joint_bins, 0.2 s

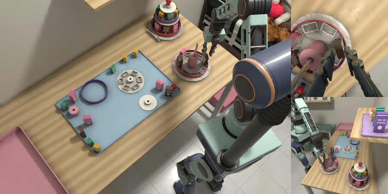R joints 20 43 0 102 0 35 -1, 501 -170 126, 0 0 -100, -33 -94 0, 27. Torso joints 442. Base. Camera -231 583 1374, 44 -22 -87, -43 -90 2

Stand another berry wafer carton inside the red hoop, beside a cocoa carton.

129 113 131 137 128 135 124 49 128 128 128 128
